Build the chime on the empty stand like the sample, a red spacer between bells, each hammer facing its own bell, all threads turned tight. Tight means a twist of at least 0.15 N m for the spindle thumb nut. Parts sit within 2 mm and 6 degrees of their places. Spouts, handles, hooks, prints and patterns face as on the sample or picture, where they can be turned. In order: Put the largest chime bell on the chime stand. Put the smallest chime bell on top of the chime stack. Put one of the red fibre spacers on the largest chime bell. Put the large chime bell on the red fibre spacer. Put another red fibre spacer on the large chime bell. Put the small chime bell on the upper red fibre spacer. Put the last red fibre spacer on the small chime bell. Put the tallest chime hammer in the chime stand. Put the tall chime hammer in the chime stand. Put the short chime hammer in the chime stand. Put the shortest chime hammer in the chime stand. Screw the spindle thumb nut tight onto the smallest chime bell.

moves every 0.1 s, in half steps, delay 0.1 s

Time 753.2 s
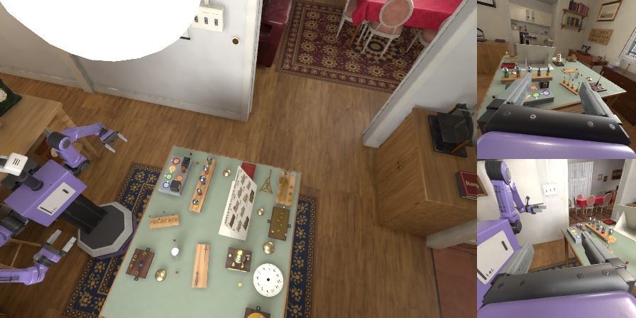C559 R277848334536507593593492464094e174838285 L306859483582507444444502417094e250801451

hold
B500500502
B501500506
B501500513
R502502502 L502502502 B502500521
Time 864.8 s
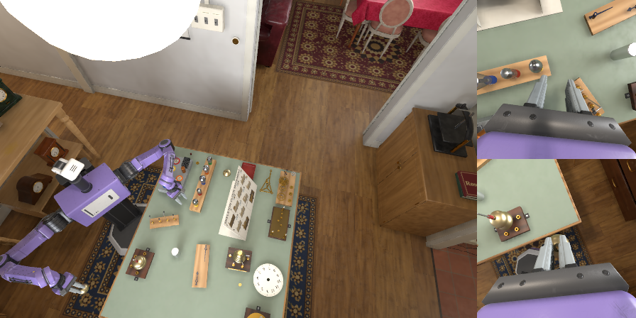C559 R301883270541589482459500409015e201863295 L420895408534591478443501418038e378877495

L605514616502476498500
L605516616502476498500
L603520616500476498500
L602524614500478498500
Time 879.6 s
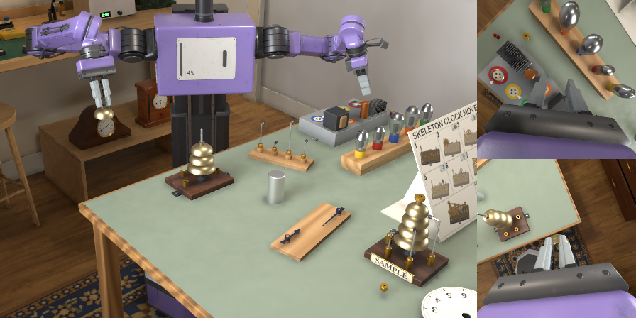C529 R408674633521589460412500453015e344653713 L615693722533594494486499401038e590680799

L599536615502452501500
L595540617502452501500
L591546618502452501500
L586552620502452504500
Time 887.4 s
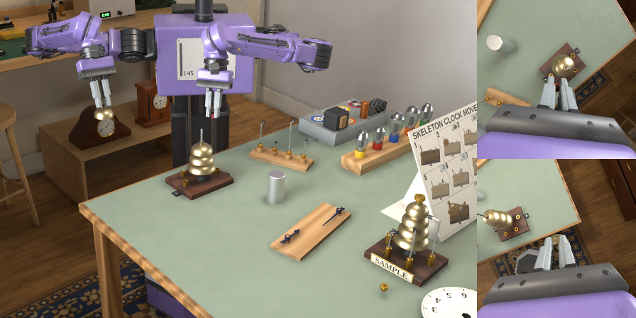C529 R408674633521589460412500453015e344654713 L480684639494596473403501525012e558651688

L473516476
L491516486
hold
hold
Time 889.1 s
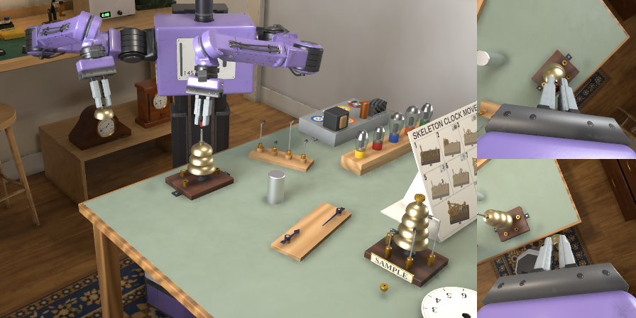C529 R408674633521589460412500453015e344654713 L475686633492596472404500528012e552652686

L500510494
L500516497
L500532500
L500546500
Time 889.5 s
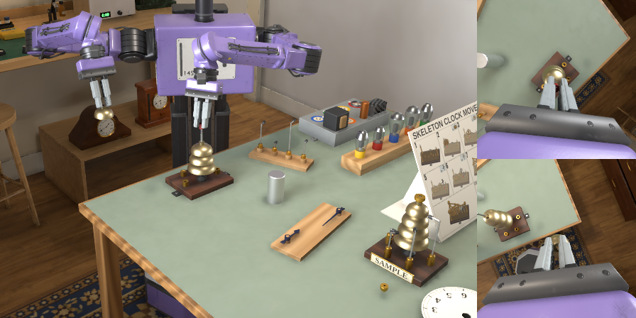C529 R408674633521589460412500453015e344654713 L475688632492596472404500528012e552654686

L502554501e507536498
L502552501e503534497
L500540500500502500500e506528500
L500526500e503518500
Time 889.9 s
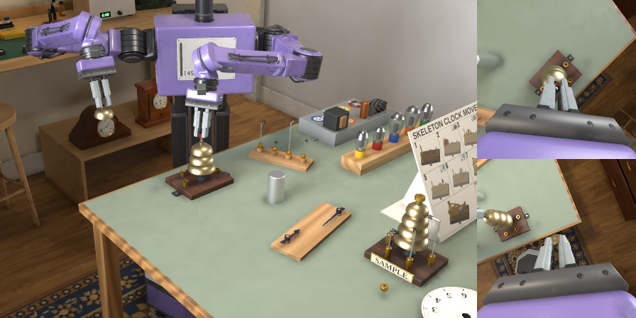C529 R408674633521589460412500453015e344654713 L475696632492596472404500529012e553659686

hold
hold
hold
hold
R510500501 L500500500500500500526
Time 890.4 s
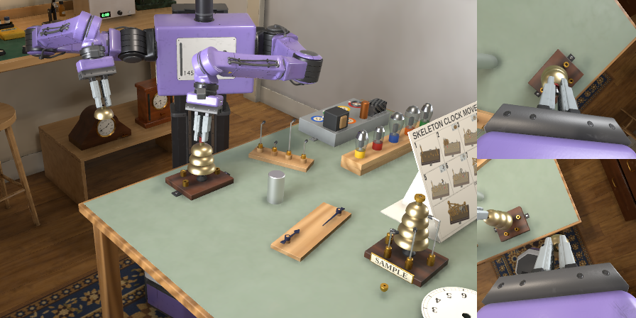C529 R408674633521589460412500453015e344654713 L475698632491596472404500529012e553660686

R524500503
R550502506 L500494506
R576502507 L505486512
R603504513 L509476523500498500500
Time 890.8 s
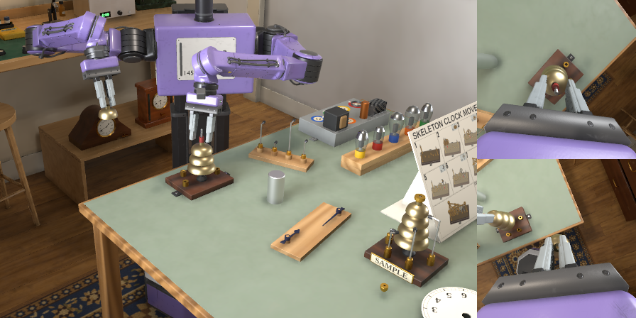C529 R414674633521589460412500453015e346651711 L475697632492596472404500529038e553659686

R623506514 L517468536500496500500
R634508516e550458427 L530462547500494500500
R640512516 L548460558500492500500
R642512517 L574458561500488500500
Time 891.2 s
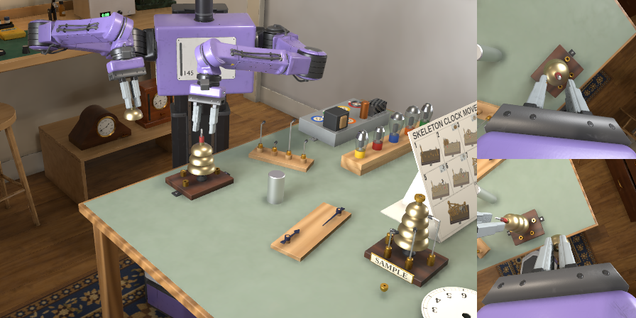C529 R434675635521590461412500453015e353644700 L479692639492596472404500527038e559656688

R642512517 L598458564500486500500
R642510517 L618460560501484498500
R640508516 L630464555503484500500
R629508514 L635470549503482500500
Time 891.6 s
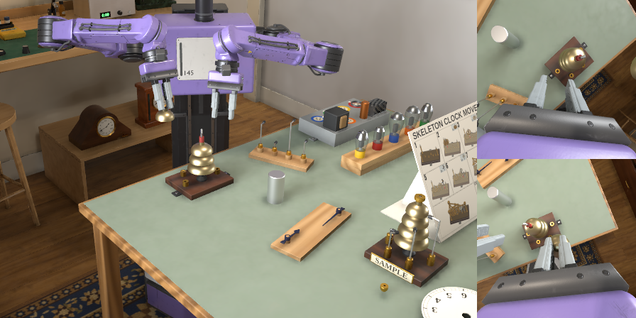C529 R456677638521590461412500453015e366637687 L496685648494596471402500519038e574654695

R611506512 L638472546503482500500e598498582
R582508510 L638474543501482498500e594504590
R554510508 L639478541501484498500
R529512504 L639480541501484498500
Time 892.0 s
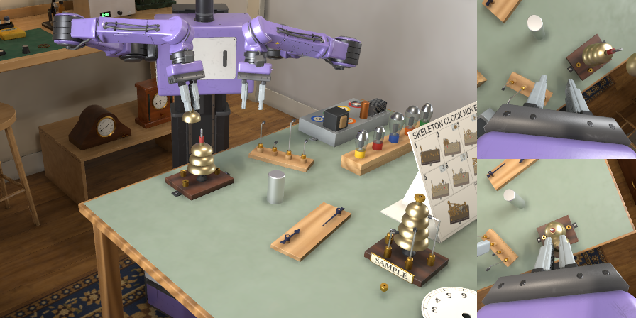C529 R471678639521590461412500453015e378634680 L518681655497596471400500510038e589654709

R513512503 L639482541501484498500
R504510501 L642482541501482498500
L642484541501482498500
L642486541500482500500
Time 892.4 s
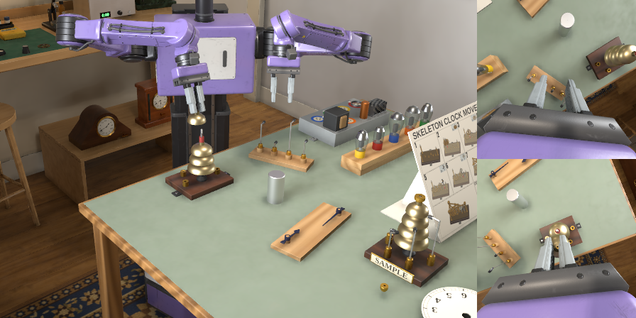C529 R473680639521589460412500453015e380634680 L539678661500596471400500501038e600654727

L642488544500482500500
L641490545501482498500
L639490547501484498500
L639490547501484498500
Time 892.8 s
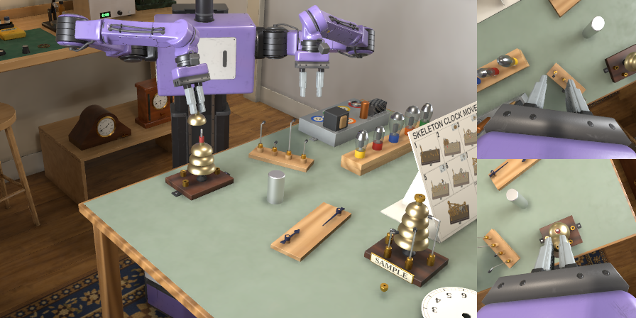C529 R473680640521589461412500453015e380634679 L561676668502596471400500491038e606656746

L641492548501484498500
L640492550501482498500
L638494551501482498500
L637494553500482500500
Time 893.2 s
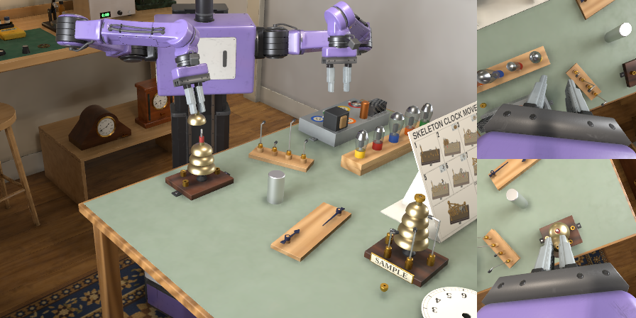C529 R473680639521589461412500453015e380634679 L583674676505596471402500482038e607660761

L638496554500482500500e488514575
Re502496501 L638496554500482500500e488508566
L636496554501484498500
L625498551501484498500
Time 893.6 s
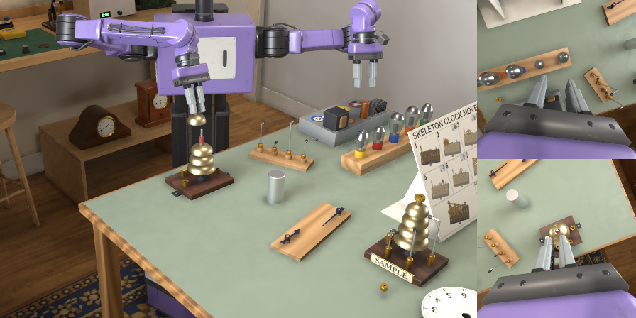C529 R473680640521589460412500453015e380634680 L605674684507596472404499473038e605662773

L609498545501486498500
L583500535
L558500524500492497500
L532500515
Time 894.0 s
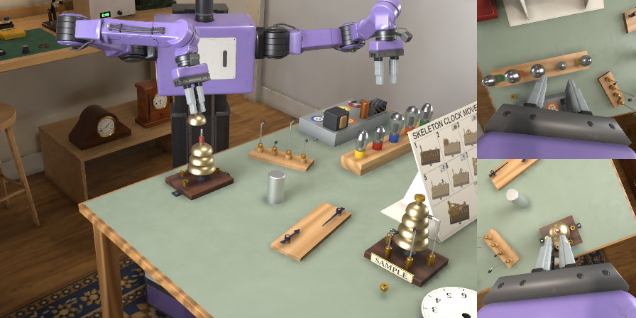C529 R473680640521589460412500453015e380634680 L620673690509596473405500467038e604662777

hold
hold
L500500500500500500500
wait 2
R505500488
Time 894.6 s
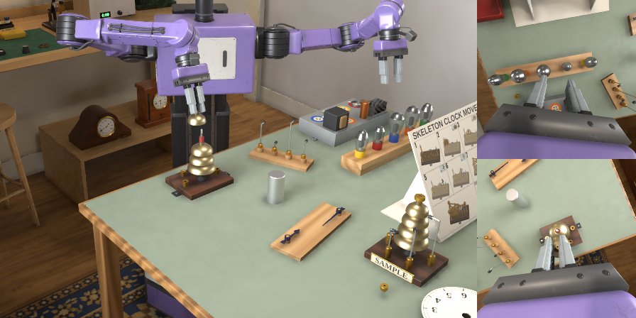C529 R473680639521589460412500453015e380634680 L622673691510596473406500466038e604662778

R512500474
R518504458
R522508450
R518520460
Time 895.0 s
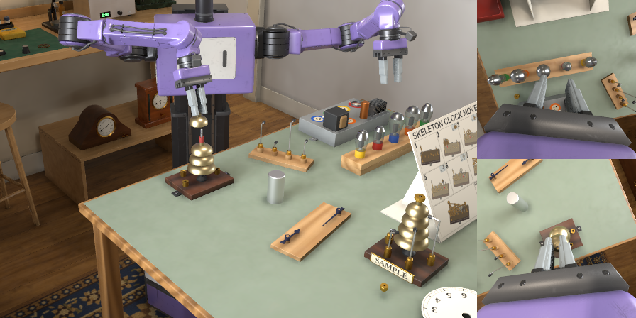C529 R476680634521590461412500453015e383634678 L622673691510596473406500466038e604662778

R511530475
R504534490 L500500500
R500534497
R499528502
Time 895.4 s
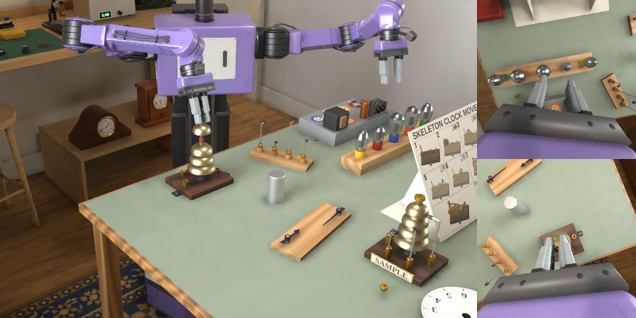C529 R477684631521589461412500453015e385636676 L622673691510596473406500466038e604662778

R500522500
R500516500
R500512500
hold
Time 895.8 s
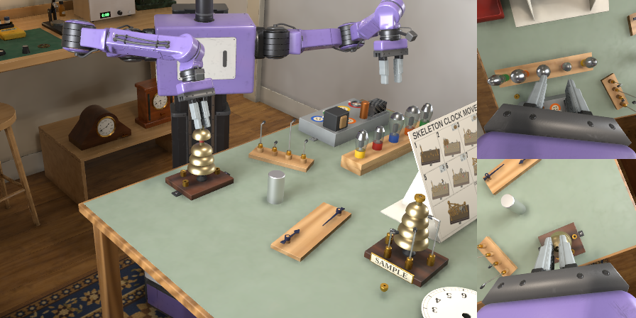C529 R477688631521589460412500453015e385637676 L622673691510596473406500466038e604662777

R499504502
hold
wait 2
R500506500
R500512500
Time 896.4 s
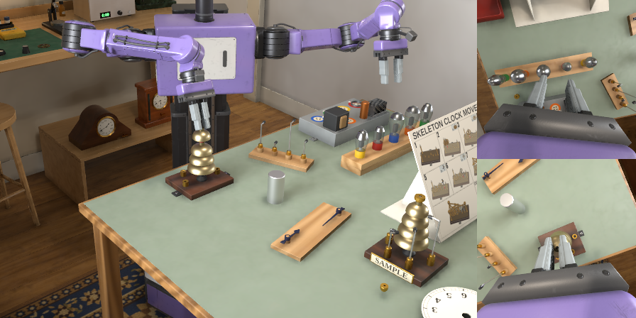C529 R477689631521589460412500453015e384638676 L622673691510596473406500466038e604662777

R500520500
R500522500
R500520500
R500516500
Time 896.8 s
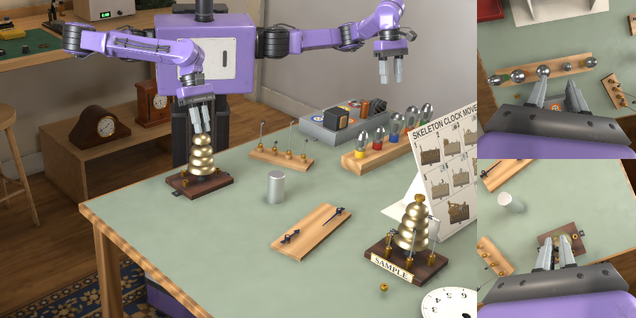C529 R477692631521589460412500453015e384639675 L622673691510596473406500466038e604662777

hold
hold
hold
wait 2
R499502502500500500523
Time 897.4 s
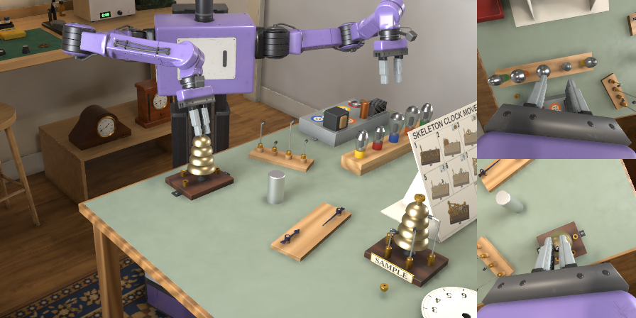C529 R477693631521589460412500453015e384639675 L622673691510596473406500466038e604662777

hold
hold
R500500500
R499496502
R496490507
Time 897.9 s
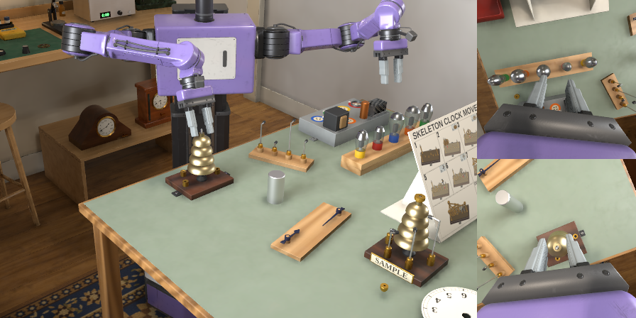C529 R477693631521589460412500453038e384639675 L622673691510596473406500466038e604662777

R493480515500498500500
R490472521500494500500
R492468527500486500500
R498466533500476500500e478500510
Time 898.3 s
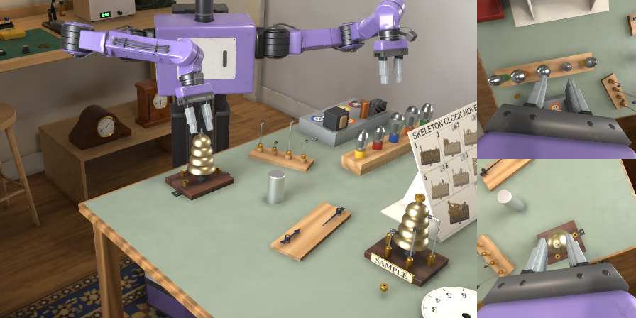C529 R476690633521589461412500452038e383638676 L622673691510596473406500466038e604662777

R513472537502466501500
R528480541502456501500
R544492541502452501500
R557500539502448501500
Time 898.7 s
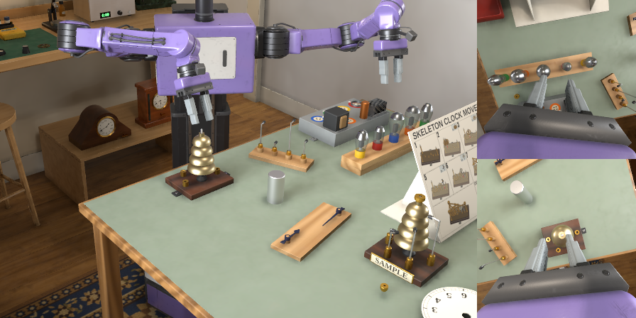C529 R478685639528590466423500436038e381638677 L622673691510596473406500466038e604662778

R561510534503448500496
R563516531501448498500
R563520528501448498500
R563522525500448500500
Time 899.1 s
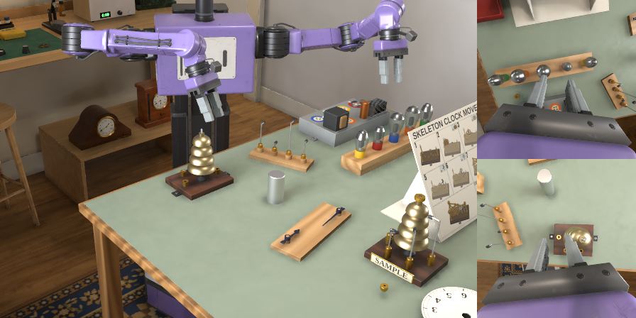C529 R488687645536590476444500417034e386640674 L622673691510596473406500466038e604662778

R561524524500448500500
R563526523500446500500
R563528523500448500500
R561528521500448500500
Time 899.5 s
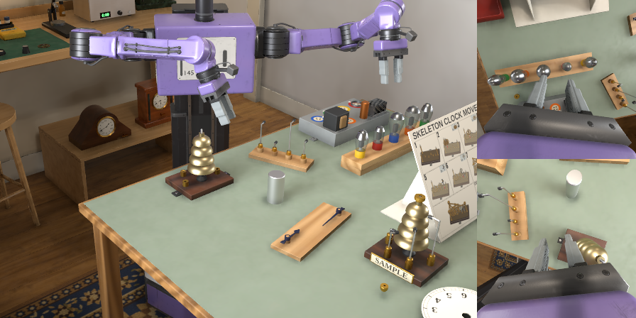C529 R498690649541590487471500404034e393643670 L622673691510596473406500466038e604662778

R558530521500448500500
R558530521500448500500
R558532521500448500500
R557532520500448500500
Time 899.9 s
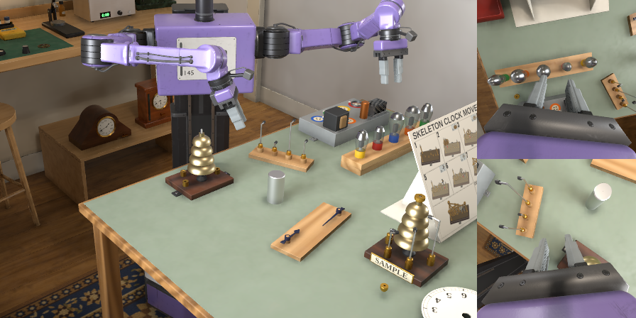C529 R507695652543590500499500400034e402647668 L622673691510596473406500466038e604662778

R557532520500448500500
R555532519500448500500
R555532519499448502500
R555534519499448502500
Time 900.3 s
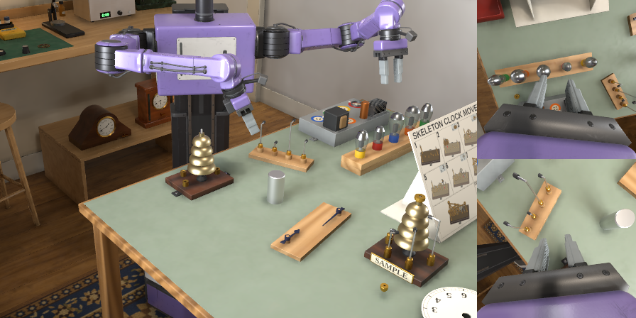C529 R516700655541591512527500404034e413650666 L622673691510596473406500466038e604662778

R555534519499448502500
R554534517500448500500
R552536519500448500500
R552536519498446499500
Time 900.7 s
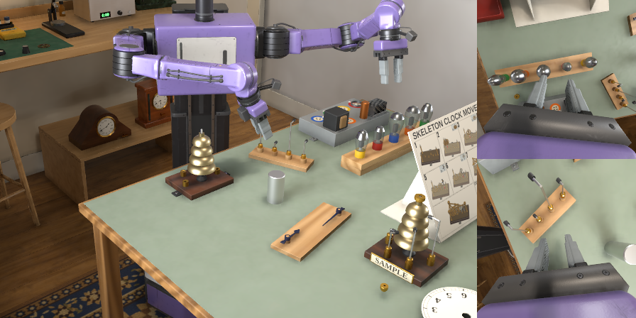C529 R525705658535591523554501416034e426653667 L622673691510596473406500466038e604662778

R552536519498446499500
R550536519498448499500
R548536518497450500500
R544534517497454500500
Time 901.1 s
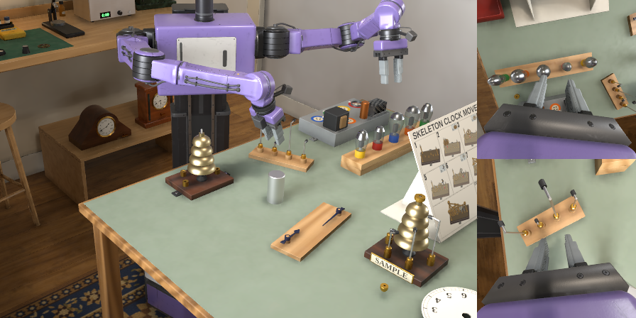C529 R533711661527591531576500435034e441657671 L622673691510596473406500466038e604662778

R535532515499462502500
R526530512500472500500
R515530507500482500500
R507528504
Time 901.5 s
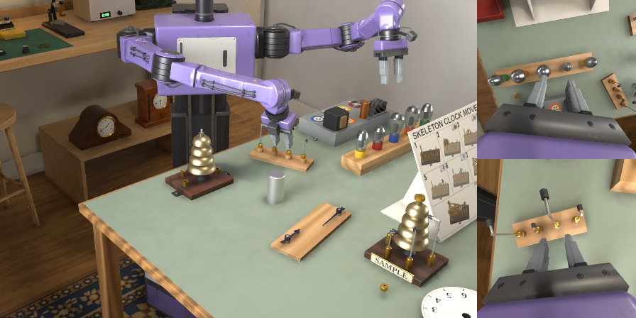C529 R538716663520591536587501450034e450659676 L622673691510596473406500466038e604662778

R502522501
hold
R500506500
hold
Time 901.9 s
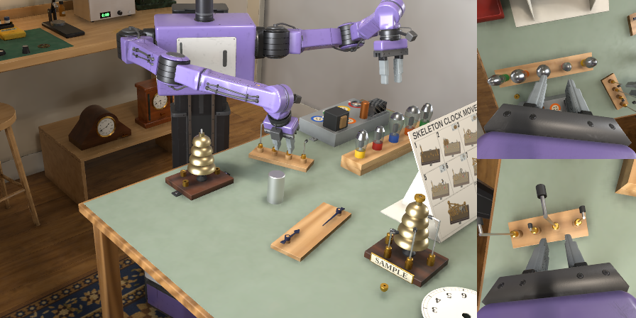C529 R539719663519591536589500454034e453661677 L622673691510596473406500466038e604662778

hold
hold
R503504505
R508510515
R515518529
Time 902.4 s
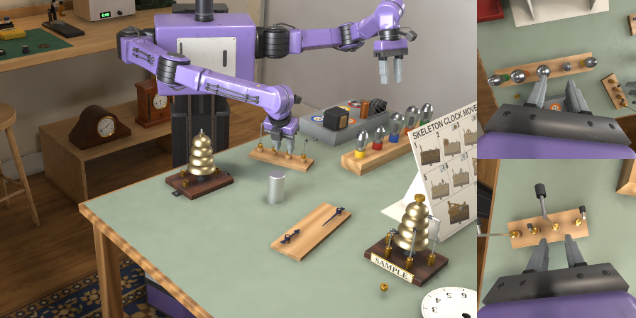C529 R540720664519591536589500454034e453662678 L622673691510596473406500466038e604662778

R523524538498498499500
R521526537
R516526530
R508524518
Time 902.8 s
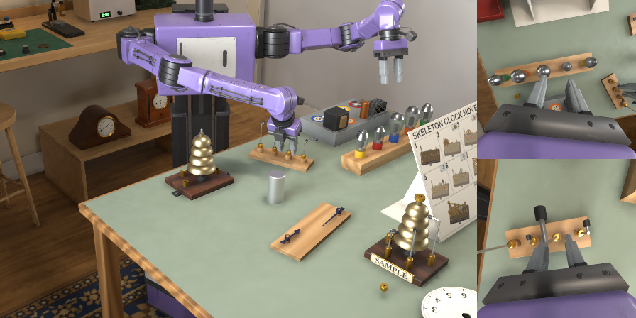C529 R543724669519591536589500454034e454664679 L622673691510596473406500466038e604662778

R505520510
hold
hold
hold
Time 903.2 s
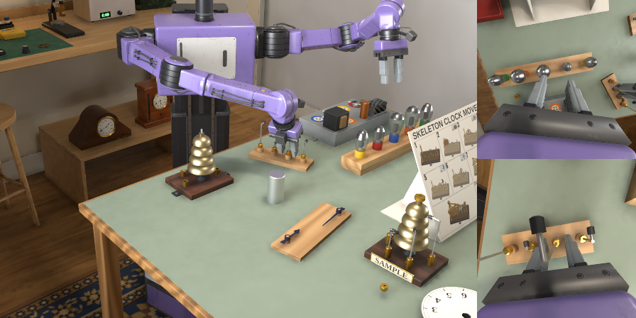C529 R544726671519591536589500454034e455665679 L622673691510596473406500466038e604662778

R500500500500500500466
hold
hold
hold
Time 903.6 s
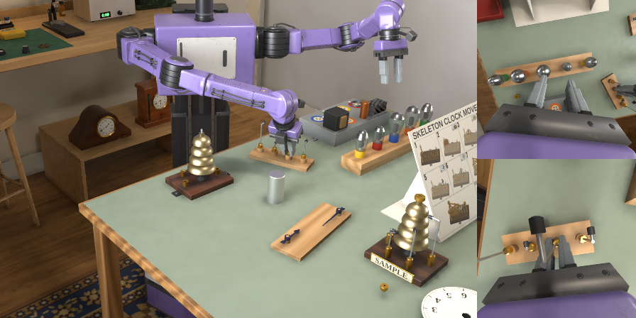C529 R544726671519591536589500454013e455665679 L622673691510596473406500466038e604662778

hold
R498492499
R498484499
R494470495
R486460488500502500500
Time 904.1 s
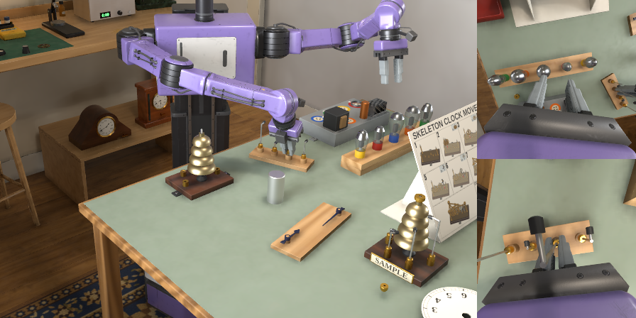C529 R544724670519591536589500454013e455664679 L622673691510596473406500466038e604662778

R471450472500504500500
R456442456500506500500
R436434439502510501500
R421428426502512501500
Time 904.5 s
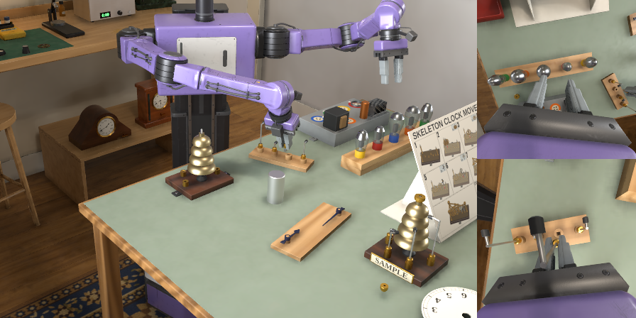C529 R538716665520592535588499452013e449659675 L622673691510596473406500466038e604662778

R411424420502512501500
R405422417500512500500
R401422419500512500500
R398424422500512500500
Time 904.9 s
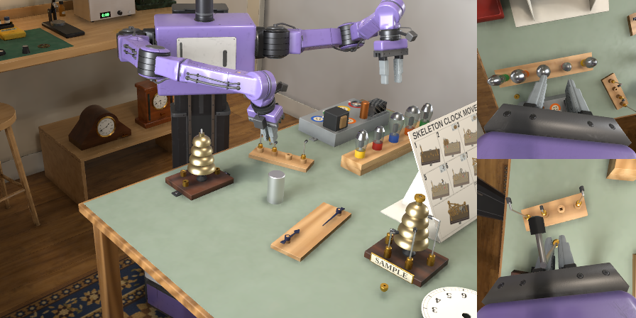C529 R523703652522591534584499446013e436652670 L622673691510596473406500466038e604662778

R394428424500514500500
R391432424502512501500
R387440426502514501500
R383446427502512501500
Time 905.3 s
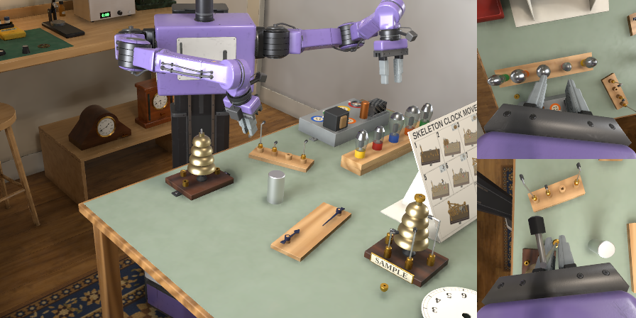C529 R507692640525591532580500440013e423646668 L622673691510596473406500466038e604662778

R377456431500512500500
R373466432500512500500
R368486436500514500500
R368510441502514501500
